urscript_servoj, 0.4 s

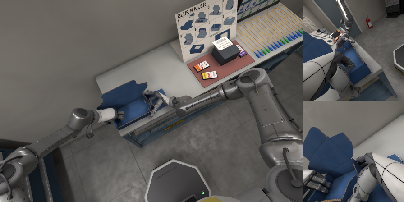R joints 51 47 -98 95 108 32 46, 607 -81 913, 6 96 -26, 99 -9 -10, 104, tips 7 -26 126, 26 127 129, 6 126 133, -11 35 92. L joints 75 44 -120 77 -12 27 73, 604 119 912, 2 -1 -100, 2 100 -1, 55, tips 13 -15 134, 26 -87 136, 7 -87 135, -11 -42 72. Torso joints 889. Base. Camera 279 -17 1786, 35 -11 -93, -46 -88 -7
servoj([0.8919, 0.8212, -1.7166, 1.6603, 1.8809, 0.5547, 0.8043]) # right
rq_move(0) # right
set_thumb([0.007, -0.026, 0.126]) # right
set_index([0.026, 0.127, 0.129]) # right
set_middle([0.006, 0.126, 0.133]) # right
set_ring([-0.011, 0.035, 0.092]) # right
servoj([1.3123, 0.7626, -2.0902, 1.3446, -0.2037, 0.4652, 1.2692]) # left
rq_move(119) # left
set_thumb([0.013, -0.015, 0.134]) # left
set_index([0.026, -0.087, 0.136]) # left
set_middle([0.007, -0.087, 0.135]) # left
set_ring([-0.011, -0.042, 0.072]) # left
set_torso([0.889])
set_base([0.000, 0.000, 0.0000])

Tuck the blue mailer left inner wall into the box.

servoj([0.8873, 0.8180, -1.7141, 1.6579, 1.8743, 0.5555, 0.8148]) # right
set_index([0.026, 0.125, 0.129]) # right
set_ring([-0.011, 0.035, 0.091]) # right
servoj([1.3940, 0.8032, -2.1234, 1.4311, -0.2190, 0.4691, 1.3330]) # left
rq_move(118) # left
set_thumb([0.013, -0.016, 0.135]) # left
set_ring([-0.011, -0.045, 0.077]) # left
set_base([0.000, 0.000, -0.0001])
